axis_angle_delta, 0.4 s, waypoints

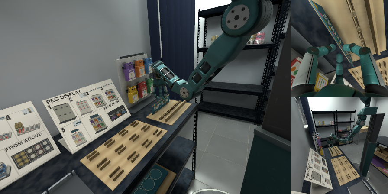R 574 64 92, 0 0 -100, -87 49 0, 24, tips 0 -21 152, 17 10 152, -17 10 152. Base. Camera -236 462 462, 88 -31 -37, -37 -92 -11

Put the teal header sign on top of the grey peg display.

position: 0.0 -0.1 -3.8; rotation: -0.04 0.29 -0.96 0.5; gripper: 2.5; thumb: 0.0 0.0 0.0; index: 0.1 0.0 0.0; middle: -0.1 0.0 0.0
base: 0.0 0.0 0.0
